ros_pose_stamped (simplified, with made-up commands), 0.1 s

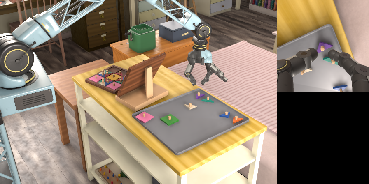R 888 -19 87, 1 0 -100, 94 -34 1, 21, tips 0 -23 175, 30 126 156, 0 21 178, -30 126 156. Base. Camera -34 -1352 983, 35 79 -51, 90 -43 -4
pose: {position: {x: 0.8884, y: -0.0193, z: 0.0875}, orientation: {x: 0.819, y: 0.574, z: 0.002, w: 0.003}}
gripper: {position: 0.0205}
thumb: {thumb_x: 0.0000, thumb_y: -0.0229, thumb_z: 0.1753}
index: {index_x: 0.0303, index_y: 0.1258, index_z: 0.1560}
middle: {middle_x: 0.0000, middle_y: 0.0209, middle_z: 0.1776}
ring: {ring_x: -0.0303, ring_y: 0.1259, ring_z: 0.1559}
base: {forward: 0.0000, left: 0.0000, turn_left: 0.000}

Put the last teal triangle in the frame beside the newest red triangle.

pose: {position: {x: 0.8969, y: -0.0607, z: 0.0762}, orientation: {x: 0.820, y: 0.572, z: 0.002, w: 0.004}}
gripper: {position: 0.0203}
thumb: {thumb_x: 0.0000, thumb_y: -0.0229, thumb_z: 0.1754}
index: {index_x: 0.0303, index_y: 0.1276, index_z: 0.1541}
middle: {middle_x: 0.0000, middle_y: 0.0207, middle_z: 0.1776}
ring: {ring_x: -0.0303, ring_y: 0.1283, ring_z: 0.1532}
base: {forward: -0.0001, left: 0.0000, turn_left: 0.000}
